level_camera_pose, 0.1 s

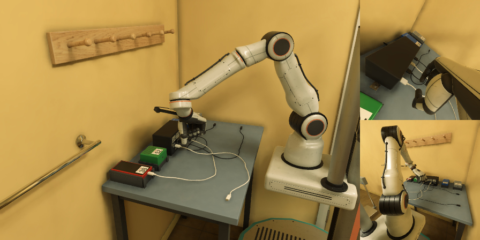R 28 555 1133, 1 100 2, 38 -3 93, 13, tips 24 43 155, 25 91 157, 9 62 105, -14 57 94, -30 56 84. Base. Camera 620, -1 36 93, 100 2 0
R507639533501600502538497593013t500500500i500500500m500500500r500500500l500500500 B500500500

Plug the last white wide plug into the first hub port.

R502641535505599513538486592009t500501500i500498500m500500501r500501500
